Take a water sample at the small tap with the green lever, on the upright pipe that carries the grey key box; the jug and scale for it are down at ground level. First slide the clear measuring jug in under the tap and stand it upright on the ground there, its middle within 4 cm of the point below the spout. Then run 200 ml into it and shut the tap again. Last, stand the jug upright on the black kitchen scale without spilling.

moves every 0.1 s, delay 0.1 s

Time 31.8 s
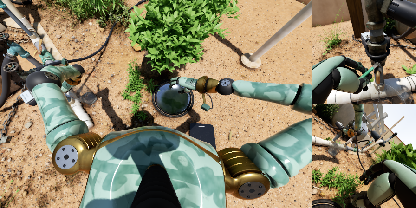C570 R522609307471594517419466548035t513516604i518563606m503563605e591549259 L371637324454583533557499582000t515453599i523449605m504464601e418567287

hold
hold
hold
hold
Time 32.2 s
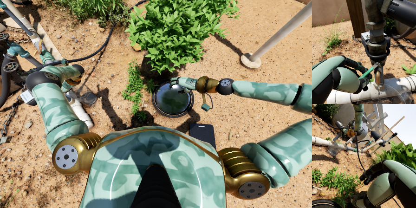C570 R522609307471594517419466548035t513516604i518563606m503563605e591549259 L371637324454583533557499582000t515453599i523449605m504464601e418567287

hold
hold
hold
hold
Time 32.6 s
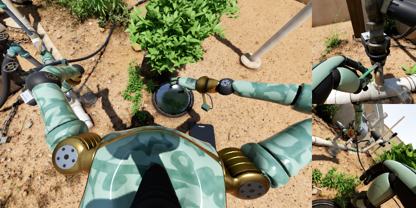C570 R522609307471594517419466548035t513516604i518563606m503563605e591549259 L371637324454583533557499582000t515453599i523449605m504464601e418567287

hold
hold
hold
L501489504500504502500
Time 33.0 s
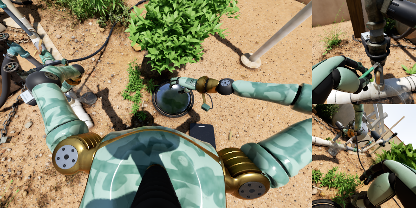C570 R522609307471594517419466548035t513516604i518563606m503563605e591549259 L371637324454583533557499582000t515453599i523449605m504464601e418567287

L499489498500510502500
L497489491500517503500
L495489487500519503500
L493489485500519502500
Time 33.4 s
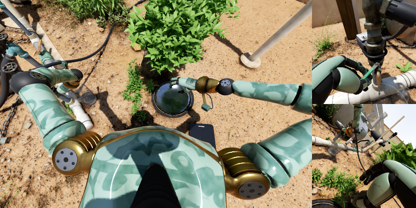C570 R523609307471594517419466548035t513516604i518563606m503563605e592549259 L370636320461582542572499570000t516458601i523452605m504464601e413561281

R500499499 L491489484500519502500t500482490
L488490484500519502500
L487490487500518502500
L486491489500518502500
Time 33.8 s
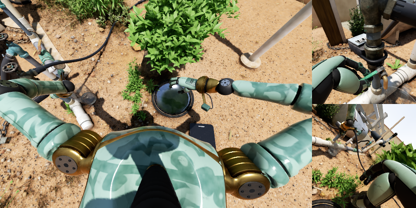C570 R522609307470594517419466547035t513516604i518563606m503563605e591549259 L366636315474582551588499548000t514459602i523455604m504465600e406557271

L484491492501518502500
L485492494501517501500t502481489i493511494
L489492495500510502500
L491492495
